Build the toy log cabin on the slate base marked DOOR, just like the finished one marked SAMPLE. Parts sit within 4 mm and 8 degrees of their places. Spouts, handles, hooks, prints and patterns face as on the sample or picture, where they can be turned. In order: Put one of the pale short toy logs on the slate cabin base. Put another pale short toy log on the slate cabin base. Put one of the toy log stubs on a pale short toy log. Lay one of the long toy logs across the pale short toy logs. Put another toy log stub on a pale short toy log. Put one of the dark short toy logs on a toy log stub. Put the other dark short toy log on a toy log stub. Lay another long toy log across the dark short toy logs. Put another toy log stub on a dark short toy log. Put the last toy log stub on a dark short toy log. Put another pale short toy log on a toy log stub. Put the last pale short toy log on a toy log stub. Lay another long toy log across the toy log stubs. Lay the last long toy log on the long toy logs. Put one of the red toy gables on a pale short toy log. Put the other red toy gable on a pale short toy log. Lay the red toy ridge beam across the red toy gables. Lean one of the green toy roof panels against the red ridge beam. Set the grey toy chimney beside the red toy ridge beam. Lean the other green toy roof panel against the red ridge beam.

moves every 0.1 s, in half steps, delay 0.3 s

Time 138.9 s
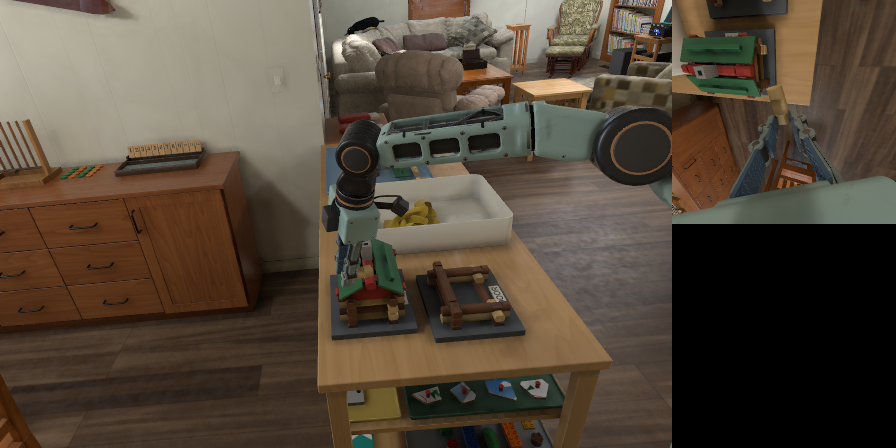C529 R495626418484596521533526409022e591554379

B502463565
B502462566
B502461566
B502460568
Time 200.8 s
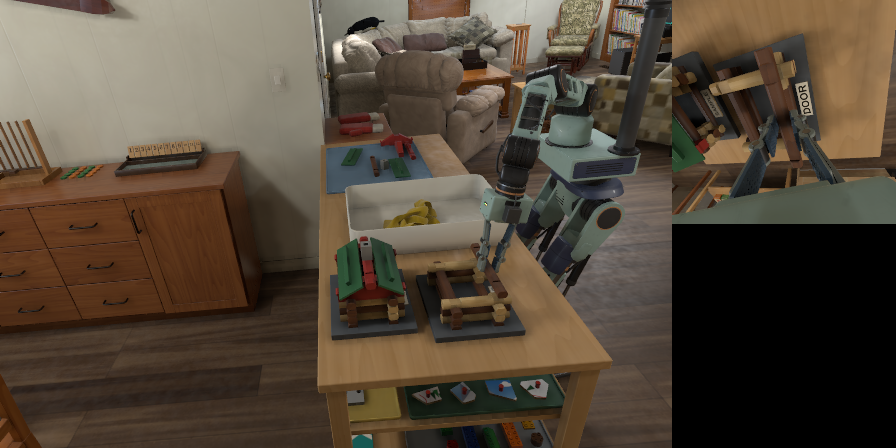C529 R583662472481598490598520505022e637577555

R499506493
R500510494
R500514497
R500516500
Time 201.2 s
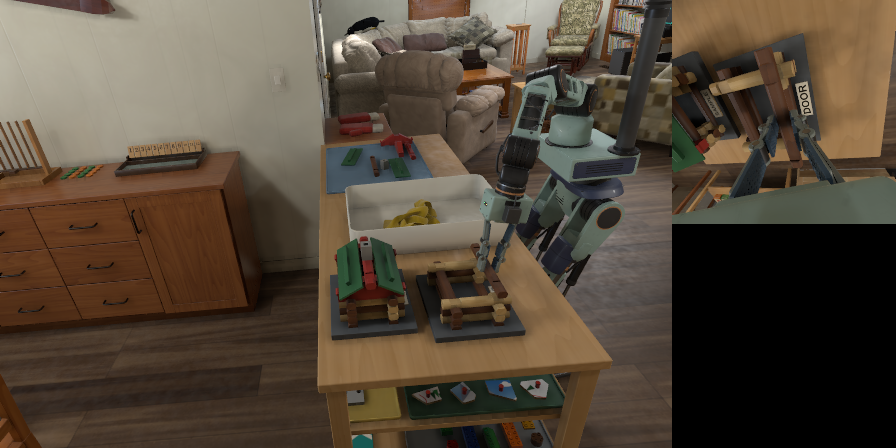C529 R583662471481598490598520505022e637578555

R500520500
R500516500
R500510500
R500504500
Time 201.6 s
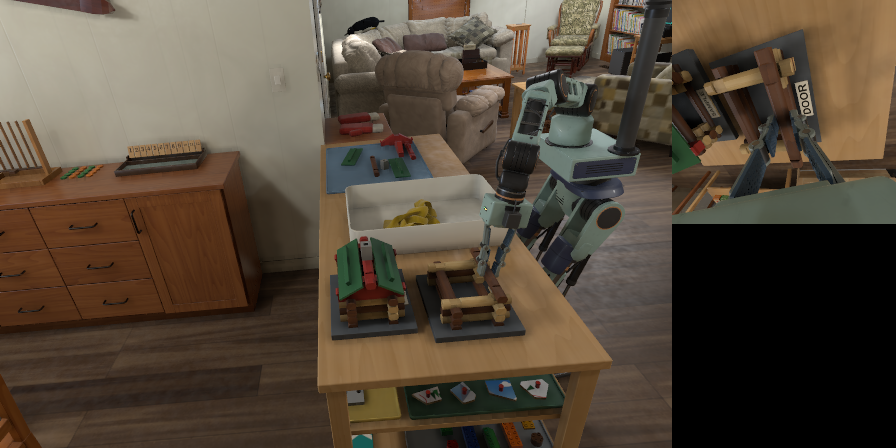C529 R583665471481598490598520505022e637580554

hold
hold
R500500500500498500510
hold
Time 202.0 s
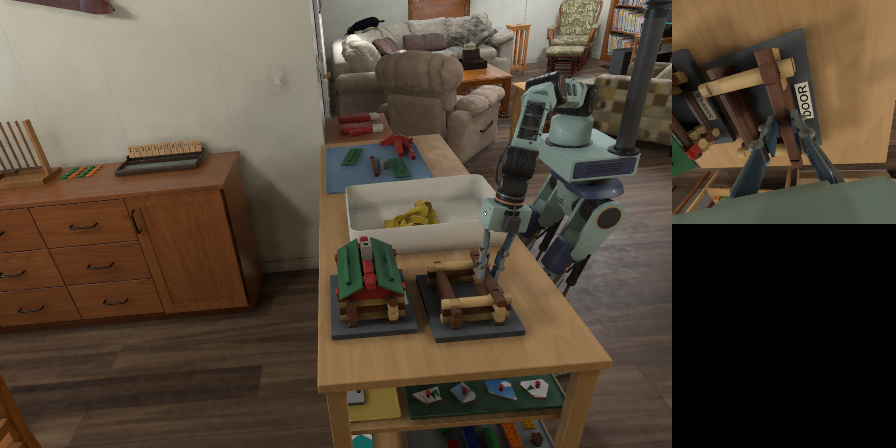C529 R583668471481598490598520505022e637581553

hold
hold
R501488501
R507468504
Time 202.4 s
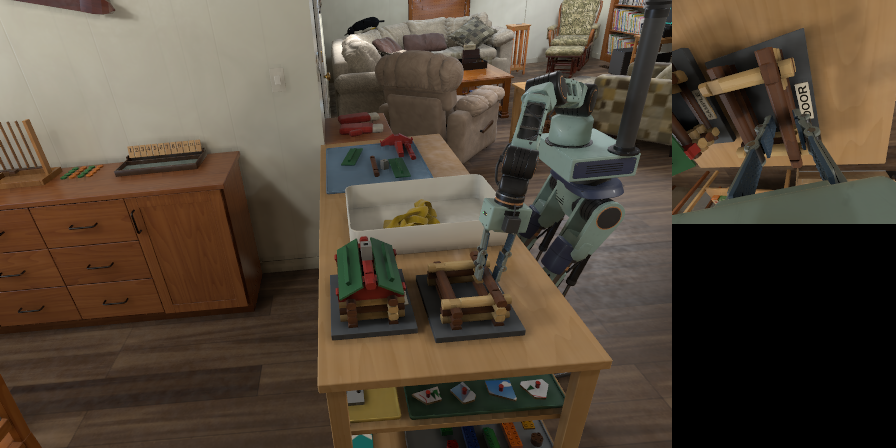C529 R583668471481598490598520506033e637581553

R505452523501502499500
R499446551503502497500
R486454580506500497500
R477470606507500496500
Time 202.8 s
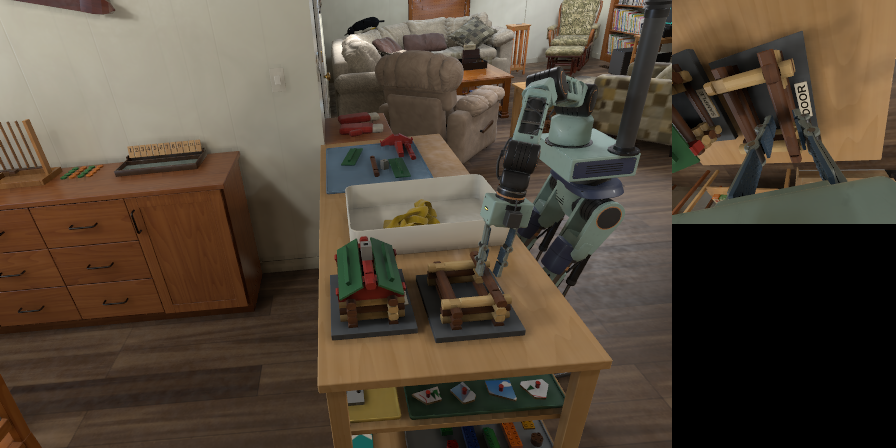C529 R584663471481598490598520506033e637578554

R471486617507502496500
R469494621509502497500
R469498621510500496500
R469502618510500496500
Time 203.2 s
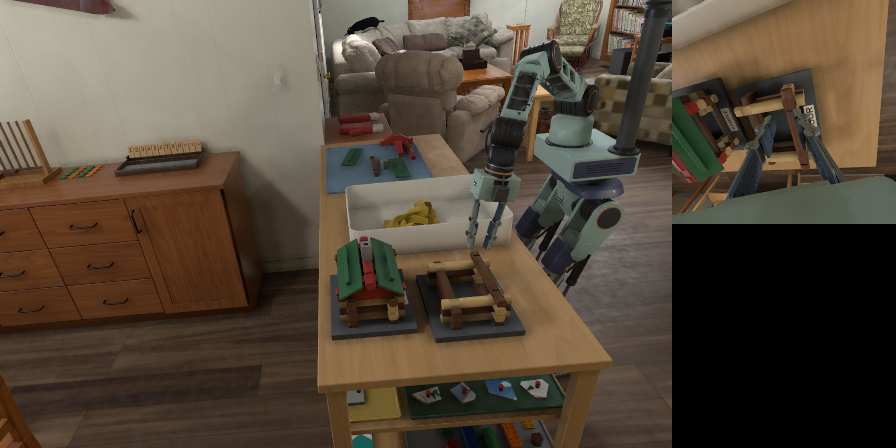C529 R580655490482598494598518506033e635563565

R469504621510502496500
R471504620509502497500
R469502621507502496500
R471502620507500496500
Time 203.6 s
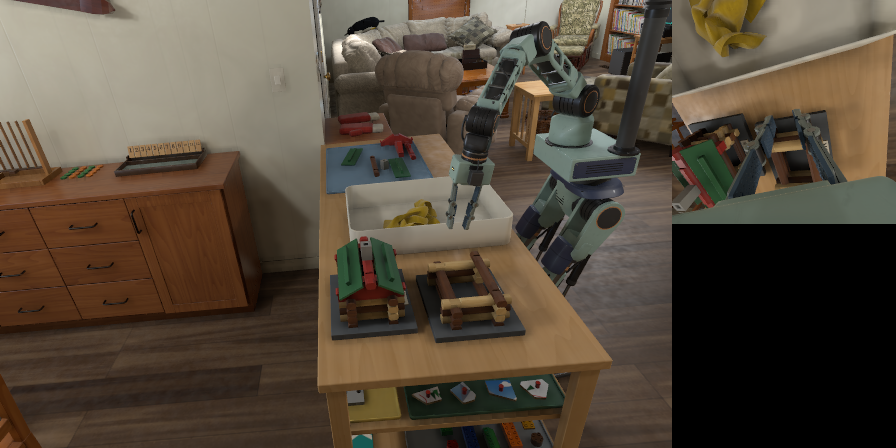C529 R572655517484599500599516506033e632552580

R469504618509500497500
R469504618510502496500
R468504620510502496500
R469504621509502497500
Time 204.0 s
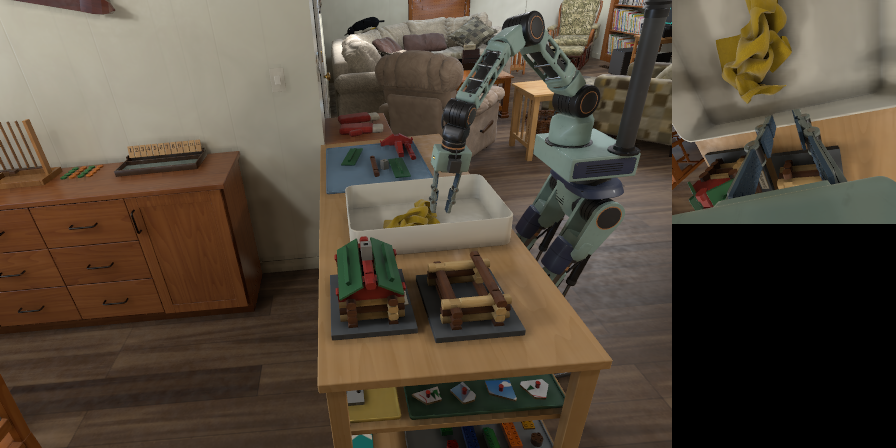C529 R565655543486599505599513507033e631546592

R471504620509500497500
R471504620509500497500
R469504621509502497500
R469504621509502497500
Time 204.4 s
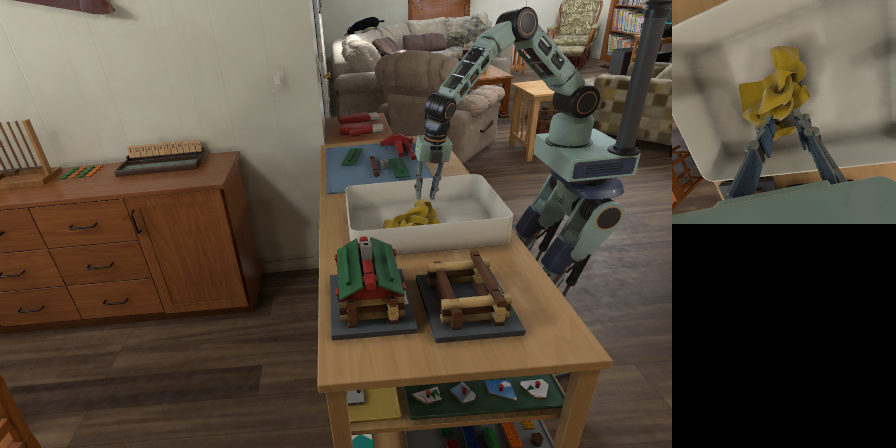C529 R558656569489599511599511506033e629543603

R469504618509500497500
R471504620509500497500
R471506620509502497500
R469508618509502497500
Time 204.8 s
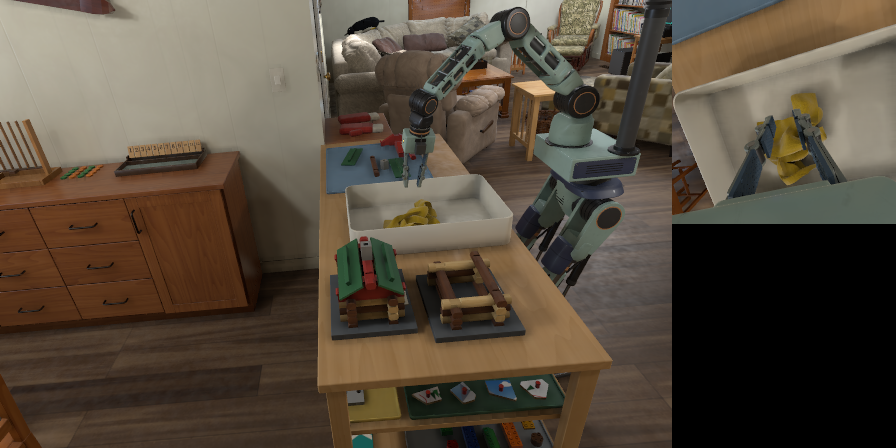C529 R551657595491598517599508506033e627544612

R468512620509500497500
R471520620507500499500
R471526617507502499500
R471528614510502499500
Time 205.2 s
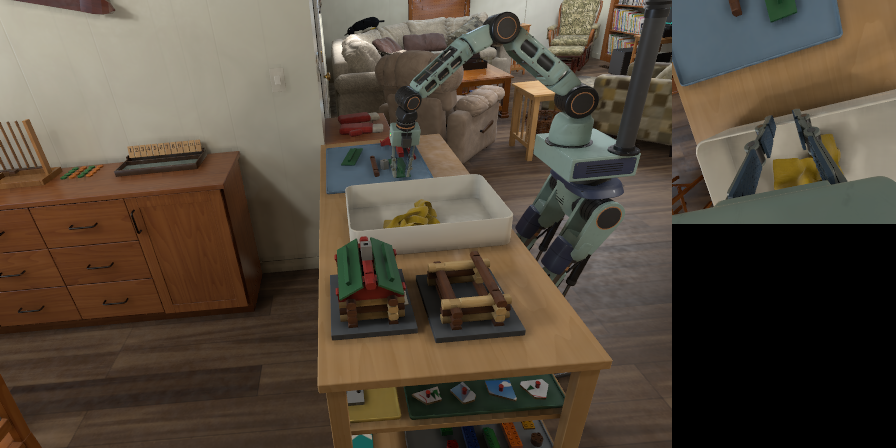C529 R544659621493597523600505506033e624547621

R471530617510500499500
R471528617507500499500
R471528620507500499500
R471530617510500499500
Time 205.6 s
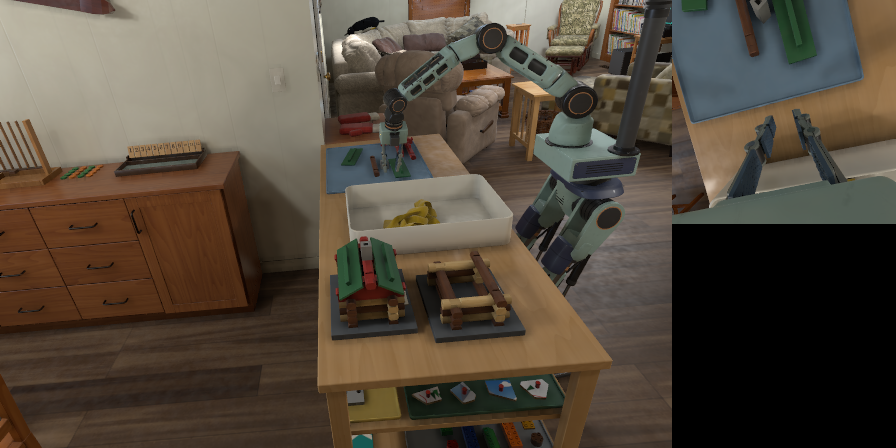C529 R537664647495596529600503505033e618554630

R472530613510500499500
R472530604508500500500
R477528591507500499500
R480528572506500500500
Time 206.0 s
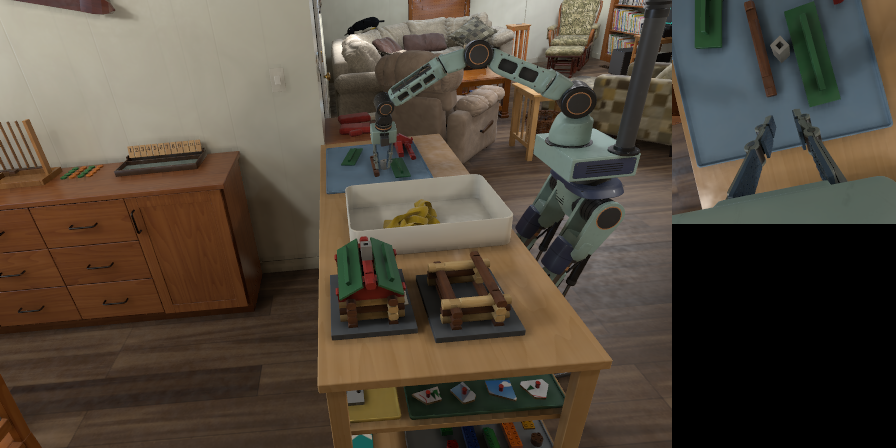C529 R530671673497594534600501505033e612567639

R486524549504500502500
R492516530504500502500
R497508514
hold
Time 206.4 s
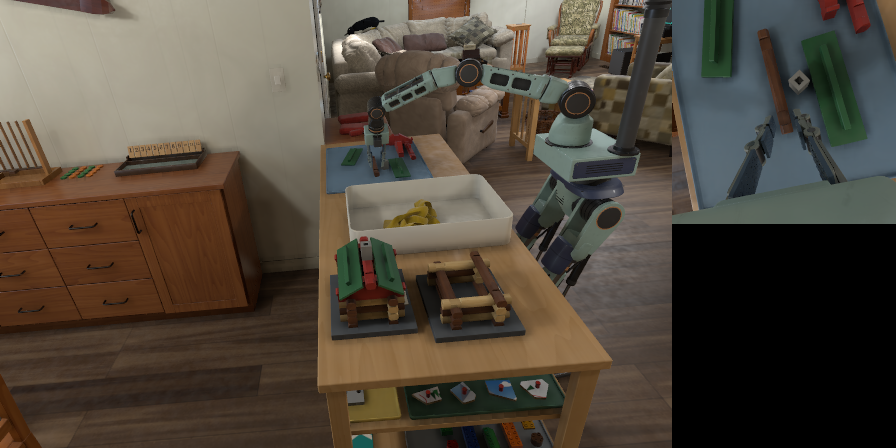C529 R525677691499593537600500505033e608583646

hold
hold
R500514508
R498530516
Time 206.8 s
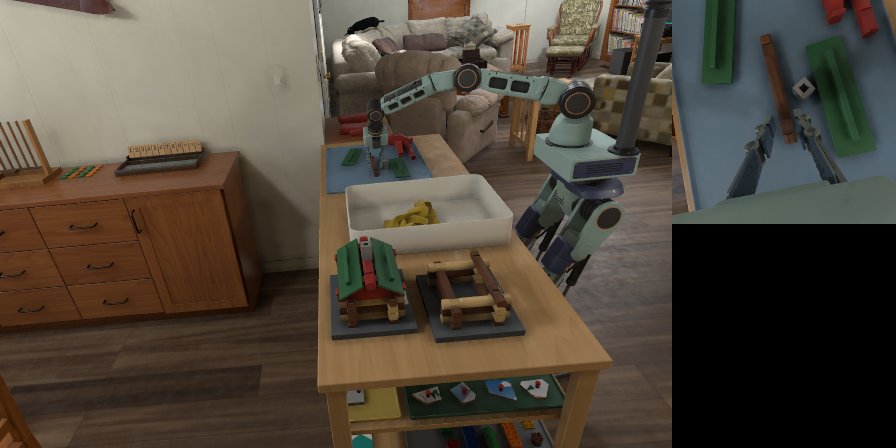C529 R525679694498592539600500505033e607587648

R500534517
R500524511501500499467
R500514506
R499508501500500500500
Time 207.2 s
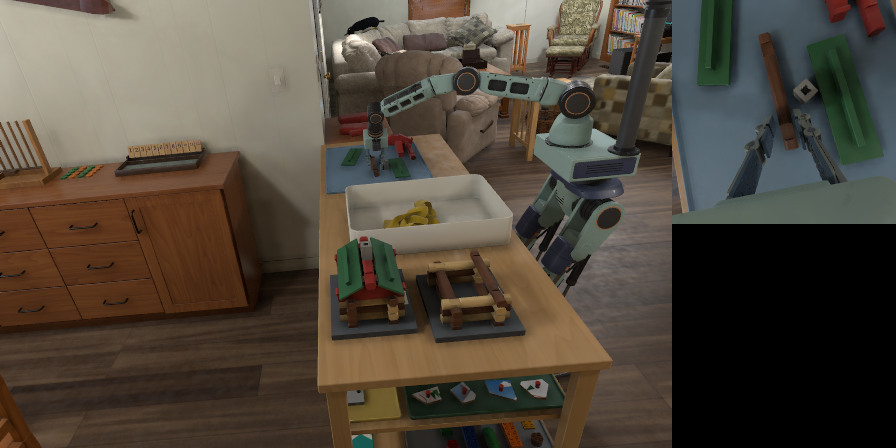C529 R525683696498592539600500505033e607590648

hold
hold
hold
hold
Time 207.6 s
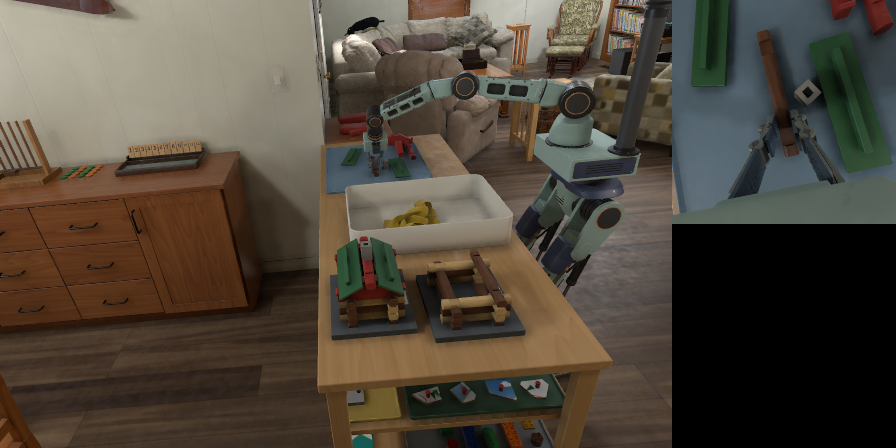C529 R524685697499592539600499505023e606594649

R502480496499504501500
R502454490497508503500
R502426479494520508500
R505418459490534513500
R510424429488542514500
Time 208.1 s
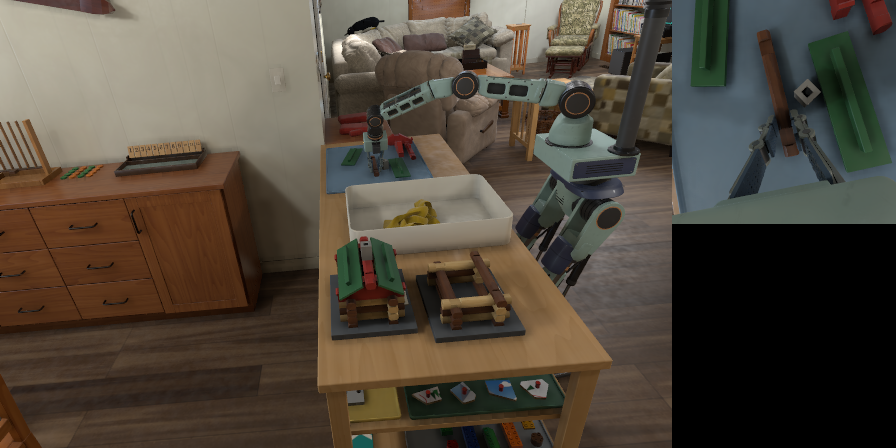C529 R525684697499592539600500504022e606592649

R513434404487546515500
R514444390488548514500e519430468
R515450386487548512500e518440466
R515456386486548511500
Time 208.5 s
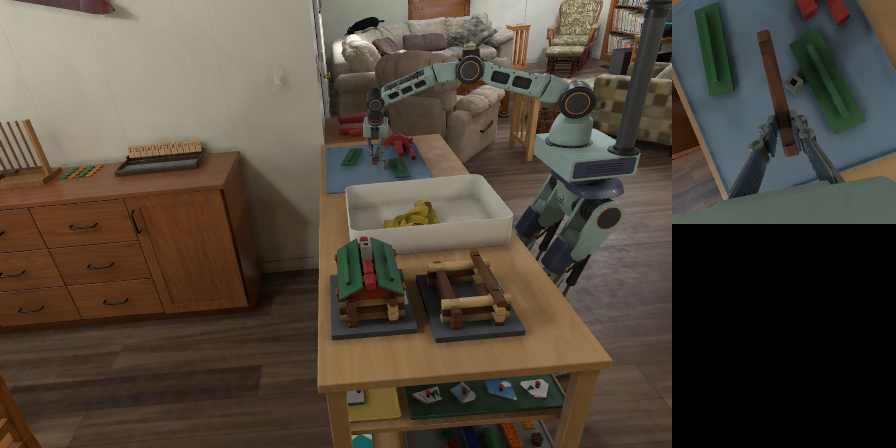C529 R526668688499594533598508481022e609578646

R515454386486548511500
R515454386486548508500
R515454386486548508500
R515454386487550507500
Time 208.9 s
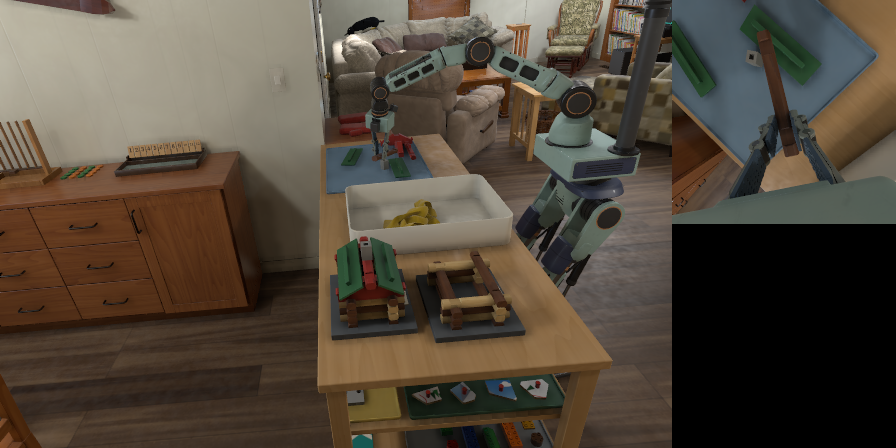C529 R529657663499597524583514447022e614563638

R515452386486550505500
R514454387486550505500
R515458386487550504500
R517464382487550501500
